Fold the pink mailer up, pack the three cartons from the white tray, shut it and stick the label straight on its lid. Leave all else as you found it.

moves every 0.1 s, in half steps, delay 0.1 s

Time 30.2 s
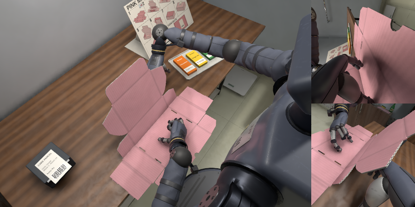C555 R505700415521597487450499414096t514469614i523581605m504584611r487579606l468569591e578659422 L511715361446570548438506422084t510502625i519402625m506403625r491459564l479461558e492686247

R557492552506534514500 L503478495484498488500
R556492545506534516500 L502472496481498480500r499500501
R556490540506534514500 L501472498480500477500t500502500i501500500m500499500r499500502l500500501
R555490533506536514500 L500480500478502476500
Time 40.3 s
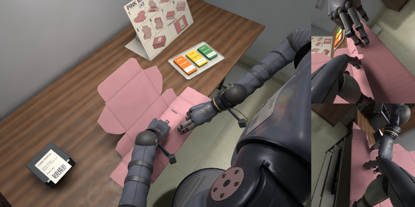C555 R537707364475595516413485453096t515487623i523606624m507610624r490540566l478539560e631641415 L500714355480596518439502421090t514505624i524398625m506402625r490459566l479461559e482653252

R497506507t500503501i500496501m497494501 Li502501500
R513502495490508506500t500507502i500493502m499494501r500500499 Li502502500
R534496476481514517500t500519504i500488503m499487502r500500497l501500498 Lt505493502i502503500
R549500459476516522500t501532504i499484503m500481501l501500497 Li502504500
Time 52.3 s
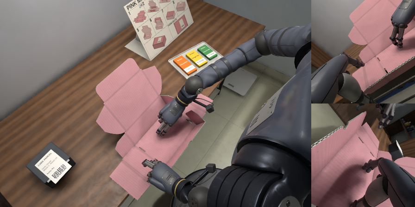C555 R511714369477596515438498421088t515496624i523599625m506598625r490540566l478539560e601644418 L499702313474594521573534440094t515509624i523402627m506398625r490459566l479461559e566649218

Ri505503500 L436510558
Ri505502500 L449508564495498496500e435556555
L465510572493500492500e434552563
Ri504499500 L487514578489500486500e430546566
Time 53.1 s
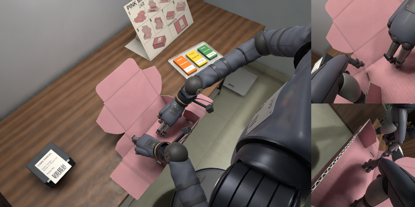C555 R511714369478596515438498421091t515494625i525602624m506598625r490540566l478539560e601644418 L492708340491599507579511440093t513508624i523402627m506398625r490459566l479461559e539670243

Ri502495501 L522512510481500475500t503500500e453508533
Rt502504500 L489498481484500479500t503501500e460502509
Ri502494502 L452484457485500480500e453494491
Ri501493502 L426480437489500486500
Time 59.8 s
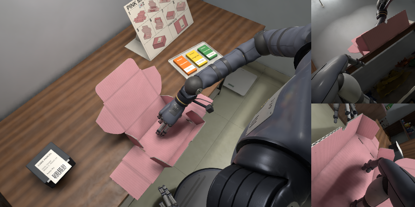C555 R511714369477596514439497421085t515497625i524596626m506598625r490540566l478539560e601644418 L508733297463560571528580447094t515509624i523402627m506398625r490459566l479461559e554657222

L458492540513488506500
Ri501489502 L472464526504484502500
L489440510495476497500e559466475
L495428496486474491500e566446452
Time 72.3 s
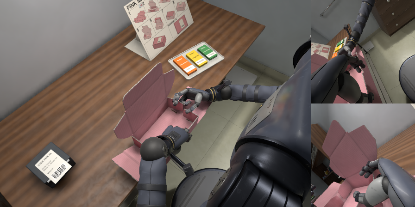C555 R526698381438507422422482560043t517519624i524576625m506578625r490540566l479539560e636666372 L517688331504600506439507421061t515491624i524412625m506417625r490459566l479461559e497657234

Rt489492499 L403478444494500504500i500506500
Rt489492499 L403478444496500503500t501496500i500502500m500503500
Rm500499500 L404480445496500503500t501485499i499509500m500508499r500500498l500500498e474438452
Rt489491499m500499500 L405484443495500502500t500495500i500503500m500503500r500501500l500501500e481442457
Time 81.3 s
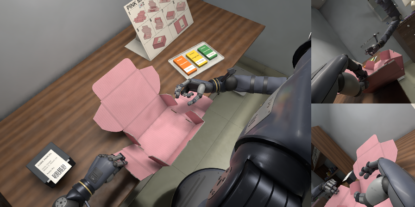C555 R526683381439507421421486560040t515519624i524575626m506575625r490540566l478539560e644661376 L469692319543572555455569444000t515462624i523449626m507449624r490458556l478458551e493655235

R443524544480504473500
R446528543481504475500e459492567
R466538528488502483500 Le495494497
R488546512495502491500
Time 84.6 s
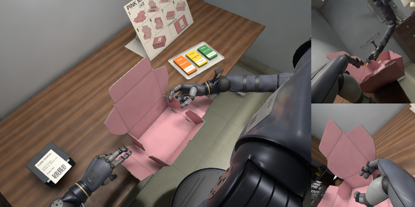C555 R521694385438507422423509563041t515519624i524575626m506575625r490540566l478539560e638661383 L467689316543572554455569444095t515509624i523399626m507398626r490459566l479460559e491652232

L523494425475500519500
R503506499m498500500 L533500423472500522500
L538504425472500522500
L547510431472500522500e520422421
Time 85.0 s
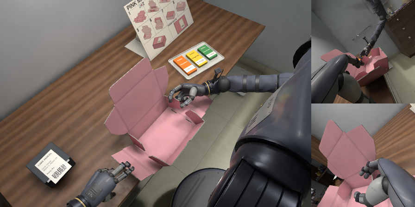C555 R521694385438507422423509563041t515519624i524575626m506576626r490540566l478539560e638661383 L471688300533585541447552434095t515509624i523399626m507398626r490459566l478461560e495642215

L566518450472500522500
L587526471472502522500
L599532492478502518500
Rm499500500 L599536510482500514500
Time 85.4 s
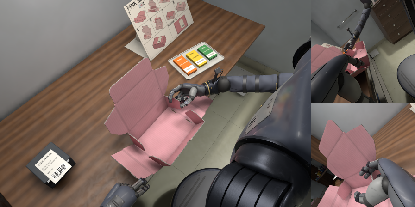C555 R521694385438507422423509563041t515519624i524575626m506575626r490540566l478539560e639661383 L484692288518596522440528425095t515509624i523399626m507398626r490459566l478461560e500627201

L593538532489500508500
L585538550
L578532564
Rm498499499 L575524574
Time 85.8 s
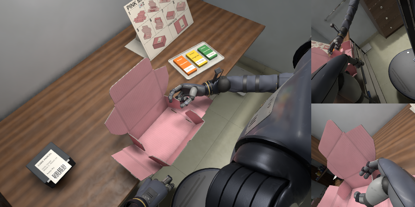C555 R521694385438507422423509563041t515519624i524575626m507575626r490540566l478539560e639661383 L504700294511599513438517423095t515509624i523399626m507398626r490459566l478461560e504630201

L570514580e534582550
L567506586e538584559
Rm498501500 L566504588e537580567
L565504587e539574572
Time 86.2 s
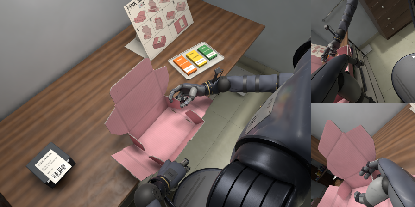C555 R521694385438507422423509563040t515519624i524575626m506574625r490540566l478539560e639661383 L520704311511599513438517423095t515509624i523399626m507398626r490459566l478461560e510647212

Rm498501501 L563504586e541568575
L557504581
Rm498502501 L525504563
L491502547
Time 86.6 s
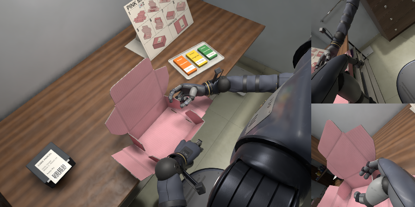C555 R521694385438507422423509563041t515519624i524575626m506574625r490540566l478539560e639661383 L533705329511599513438517423095t515509624i523399626m507398626r490459566l478461560e518662228

L470502534
R501506498m499501500 L465502527
R510510494502500501500 L463502526
R517514488505500504500 L465502526
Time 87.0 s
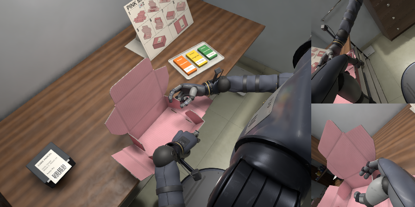C555 R521694385438507422423509563041t515519624i524575626m506575625r490540566l478539560e639661383 L529705337511598513438517424095t515509624i523399626m507398626r490459566l478461560e516665236

R520516485504500506500 L478500518
R518516486505500507500 L492500507m498500499
R514516489510500511500 L499502502500498500500
R511516492512500517500 L500502500
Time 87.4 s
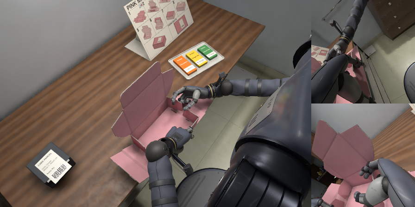C555 R524696382437507422422502563041t515519624i524575626m507575625r490540566l478539560e640662377 L524705341511598514438518424095t515509624i523399626m507398625r490459566l478461560e513666240

R506518496515498520500m498500500 Lm499500500
R503516499515500519500
R500512500510500511500 Lm499500501
Rt496497500 Lm500500501
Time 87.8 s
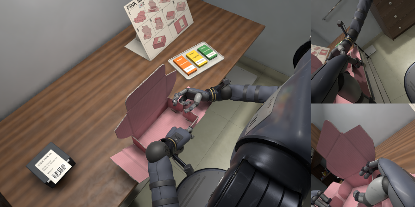C555 R525698382437507423423484562039t519521624i524575626m506575625r490540566l478539560e636666371 L524705341511598514438518423095t515509624i523399626m506398625r490459566l478461560e513666240

R503508499t494495500
Rt493495500 Lm501500500
Rt492494500 L499494497t500494501i500501500m501504500
Rt491493500 L497464483496500503500t500486501i500508500m500511500
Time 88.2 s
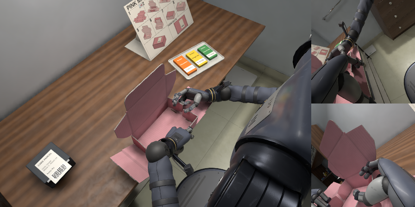C555 R525698382437506423423481562038t519522624i524575626m506575625r490540566l478539560e635666370 L524705341511598514438518423095t515508624i523399626m506398626r490459566l478461560e513666240

L490432466492502507500t500487500i500508499m500512500e481490484
Rt491492500 L468418460489502508500t500491500m500511500e465484485
Rt490491500 L443424461490500506500t500491500i500506499m500512500e449476486
L419446456496500503500t500496500i500511500m500511500e448464470
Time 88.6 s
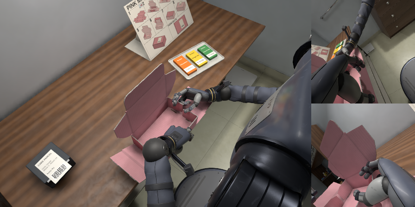C555 R525698382437506423423482562038t518522624i524575626m506575625r490540566l478539560e635667370 L521693335507599509437512423071t515495625i523408626m506410626r490459566l478461560e509664237

Rt490490500 L407468448501500498500i500511500m500505500e455456451
Rt489490500 L403478444504500495500t500498500i500504500m500503500e463452444
Rm500499500 L403480444505500494500i500503500e470452448
L402482446507500495500t500497500e477454456
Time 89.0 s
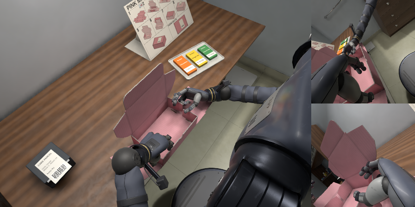C555 R525698382437506423423482562040t517520625i524575626m506575625r490540566l478539560e635667370 L500684322508599510438513423056t515490625i523419626m506420626r490459566l478461560e499655228

Rt489491499 L402488446508500493500t500497500e483460463
L405502443515500487500t500499500m500501500e496474471
L409516445522500482500t500492499i500505499m500504499r500500499l500500499
Rt488491499 L415530446527500477500t500497500i500502500m500502500r500501500l501500500
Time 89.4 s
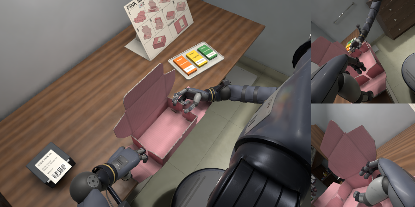C555 R525698382437506423423482562041t516519625i524575626m506575625r490540566l478539560e635666370 L480682310515597520439525425051t515487625i523421626m506421626r490459566l478461560e496647219

Rt488490498 L420536450527502475500t500500499i500499500m500499500
Rm500501500 L422540454529500476500t500503500r500500501
L432546461528500478500
L468562489518500486500
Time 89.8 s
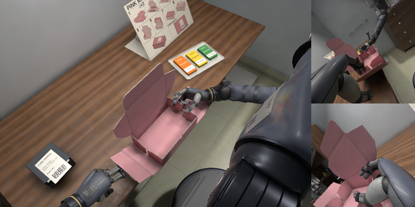C555 R525698382437506423423482562041t516519624i524575626m506575625r490540566l478539560e635666370 L464690300532586540446551433049t515485624i523421625m506421625r490460566l479461560e496649222

Rt488490499m500499500 L506570520507502495500
R506512496502500501500 L530548539497502501500
L535514543493500505500
Rt487490499 L535482539489500510500
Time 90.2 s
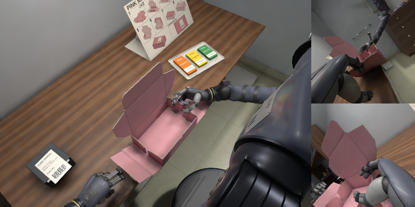C555 R525698382437506423423482562041t516519624i524575626m507576625r490540566l478539560e635666370 L464700303536582544448557436050t515486624i523421625m506421625r490460566l479461560e495654231

R506512496 L530462534485500513500
Rm499499500 L528454534482500514500
L528460534482500514500
Rt487490499 L518474522
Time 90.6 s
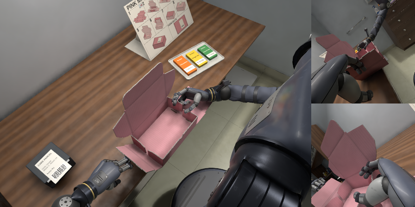C555 R525698382437507423423482561042t516518624i524575626m507575625r490540566l478539560e635666370 L471693311527590534443543430050t515486624i523421625m506421625r490460566l479461560e497653228

Rm499499499
Rt486490498 L499498502500500500500
Rt486491498
Rt493496499i500498499m499500500 L503498504499500502500
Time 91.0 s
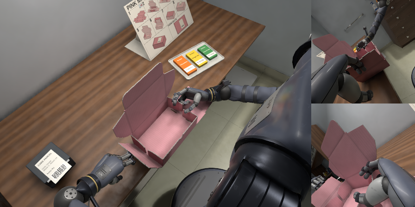C555 R525698382437507423423482562042t516518624i524575626m506575625r490540566l478539560e635666370 L472691313525592531442540429050t515486624i523421625m506421625r490460566l479461560e496652227

Rt498506499i499495499m500498500r500500499l501500499 L515488516493500505500
Rt500514498i499492499m500494499r500500497l501500497 L527476531486498511500
Rt500520496i499490498m500490498 L533472538484498515500
Rt498514497i499494499r500500497l501500497 L534476541482500514500
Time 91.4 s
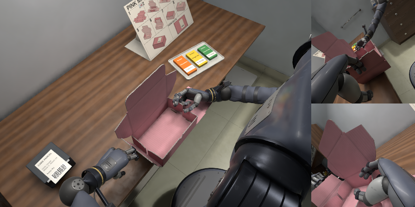C555 R525698381437507423423482561032t518525623i523570625m507574625r490540565l479539559e635666370 L475689316521594526441534427050t515486624i523421625m506421625r490460566l479461560e495652227

Rt497503500i500499500m499497500r500500497l501500497 L535482543482500514500
Rt498493502i500504501m499501501 L537488542485500513500
R503502499498500499500t499490502i501505501m499503501r500500497l500500498 L542500538489500510500
R505504498497500496500t498490502i501504501r500500497l500501498 L542510532489500508500
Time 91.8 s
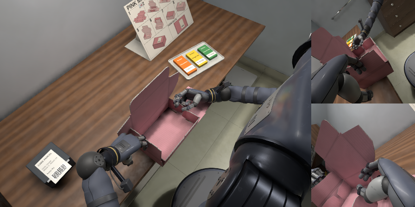C555 R525699381437507423423481561017t517535622i523567624m507568624r490540561l479539555e635667370 L483685325510599513438517423050t515486624i523421625m506421625r490460566l479461560e492652231

Rt498490502i501503501m500503501r500501498l500501499 L528510520
R503506499499500497500t497491502i500502500r500502500l500501500 Lm501499500
Rt497491502i500502500r500501501l500500502 Lm501498500
Rm499502500r500501502
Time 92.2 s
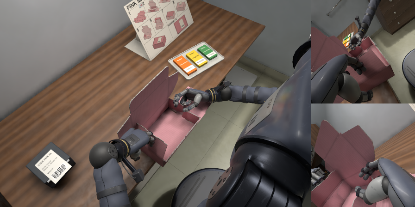C555 R526699381437507423423483562025t519530623i524571625m507571625r490541559l479540554e636666370 L488686329508599510438512423050t515486624i523421625m506422625r490460566l479461560e492654235

Rr500500503l500500502 Lm500497500
Rt496493501l500500502
Ri500501500
R502508501503500504500r500500502l501499502e496500503
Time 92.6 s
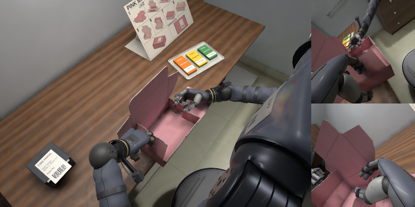C555 R525699381437507423423483562028t519529624i524572625m507572625r490541562l478540556e636666370 L488686329508599510438512423050t515486624i523421625m507421625r490460566l479461560e492654235

R499510502507500508500
R498510504509500509500
R498510504507500508500
R501508503505500507500
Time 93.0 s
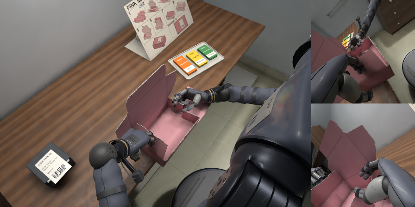C555 R525699382436507423424476561029t520529624i524573625m507572625r490541564l479539558e634667370 L488686329508599510438512423050t515486624i523421625m507421625r490460566l479461560e492654235

R502508501 Lm500497501
hold
hold
R503508499499500497500 L515512514499500502500m499498500
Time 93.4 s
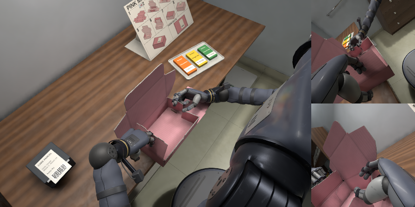C555 R525699382436506423425473560029t520528624i524573625m507573625r490541564l479539558e632668369 L488686329508599510438512423051t515486624i523421625m507420626r490460566l479461560e492654235

R503510499 L529524527496498503500
Rt495493500 L533532534
L526534533
L519538525
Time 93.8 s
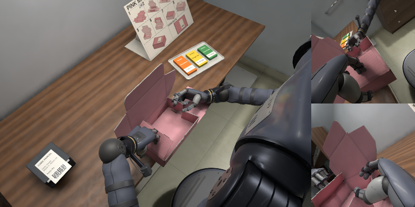C555 R525699382436506423425473560029t520528623i524573625m507573625r490541564l479539558e632668369 L493691334507599508438511422049t515486624i523423625m506421625r490460566l479461560e494657238

L512540517i501497500
L507540508m501498500
L501536503m501498501
L498524499
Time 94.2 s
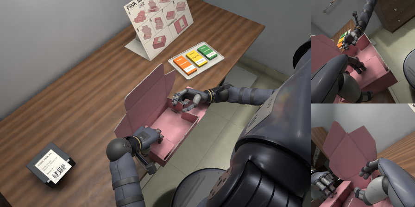C555 R525699382436506423425473560030t519528623i524573625m507573625r490541564l479539558e632668369 L495699337507599508438511422051t515486624i524420625m506420625r490460566l479461560e496660241

Li500501500
Lm500501500
hold
L498504499t500496500i500504500m501500500
R502510501502500501500 L489510495493500505500t500495500i500505500m500501500
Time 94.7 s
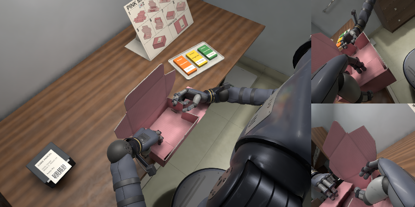C555 R525699382436506423425473560030t519528623i524573625m507573625r490541564l479539558e632668369 L495701337507599509438511422052t515486624i524420625m506419625r490460566l479461560e497660241

R502512501504500502500 L481518489489500510500i499500500m499500500
L477514484489500510500t500496500m499501500
R500510500 L478506481490500506500t500496500i499501500
L482500482493500505500t500496500i500501500m500501500
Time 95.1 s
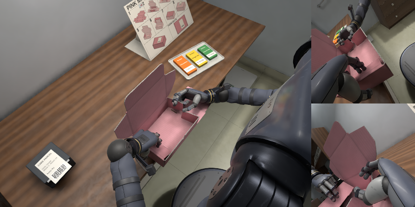C555 R525700382436506424426471560029t521528623i524573625m507573625r490541564l479539558e631668369 L493703335502600503438504422048t515481624i524418625m506417626r490460566l479461560e496659241

L485496486t500497500i500501500m500501500
L489496490t500497500i500501500m500501500
L490498493t500497500i500501500m500501499
L491498496t500497500i500501500m500501499
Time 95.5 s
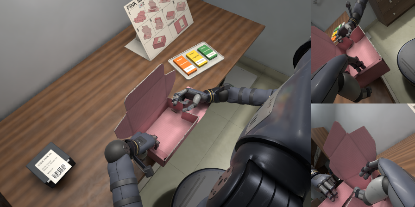C555 R525700382436506424426471560030t521528623i524573625m507573625r490541564l479539558e631668369 L490703332500600501438500422048t515477624i524414625m506414626r490460566l479461560e494658240

Lt500497500i499500500m500500499
Li500501500
Lt500498500i500501500m500501500
L496500500t499498500i500501500m500501500
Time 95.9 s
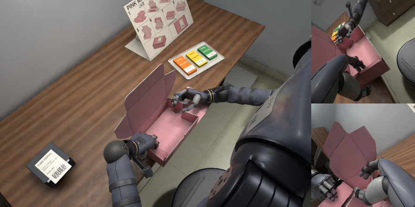C555 R524700382436506424426470560029t520528623i524573625m507573625r490541564l479539558e631668369 L490702332500600500438500422047t516474624i524412625m506411625r490460566l479461560e494658240

Lt499498500m500501500
L496500503t500498500m500501500
Lt500498500m500501500
Lt500498500m500501500
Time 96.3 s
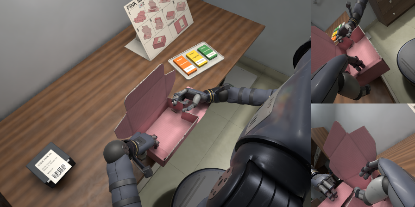C555 R524700382436506424426470560029t520528623i524573625m507573625r490541564l479539558e631668369 L490702332500600500438500422046t515471624i524411625m506411625r490460566l479461560e494658240

Lt500498500
L496500503t500498500m500501500
Lt500498500
L499502502m500501500
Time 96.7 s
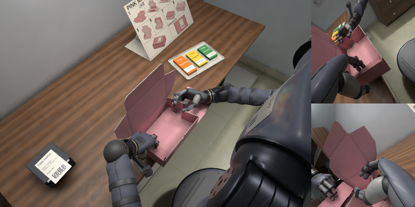C555 R524700382436506424426470560029t520528623i524573625m507573625r490541564l479539558e631668369 L490702332500600500438500422043t515469624i524411625m507411625r490460566l479461560e494658240

Lt500499499i499504500m500503500r500500499
Lt500497498i499505500m500504500r500500498l500500499
L497502501l500499498
Lr500500498
Lt500499500
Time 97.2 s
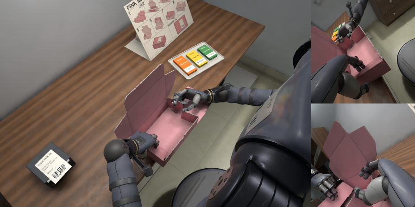C555 R524700382436506424426470560029t520528623i524573625m507573625r490541564l479539558e631668369 L490702332500600500438500422039t515465623i524412625m507412625r490460565l479461559e494658240

Ll500500499
hold
L496502498
L495502496
L494502495
L492502494
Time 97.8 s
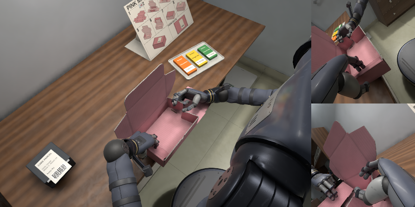C555 R524700382436506424426470560029t520528623i524573625m507573625r490541564l479539558e631668369 L490702332500600500438500422038t515465623i524412625m507412625r490460564l479460557e494658240

L492502494
L492502494
L493502492
L493502492
